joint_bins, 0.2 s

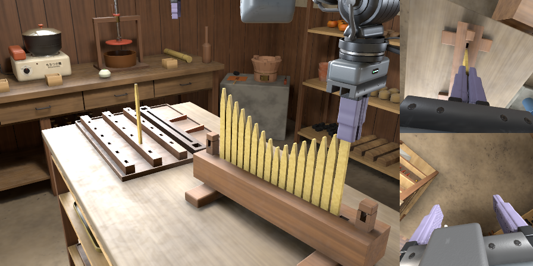R joints -20 121 19 116 -73 24 130, 397 -431 1193, 0 0 -100, 0 -100 0, 94. L joints 33 114 -107 45 -37 60 4, -82 892 1133, 0 0 -100, 71 71 0, 6. Torso joints 692. Base. Camera 114 1488 1376, 8 -92 -39, -100 -9 -1

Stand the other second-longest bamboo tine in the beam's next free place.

128 128 128 128 128 128 128 255 128 128 129 129 128 127 128 0 128 128 128 128
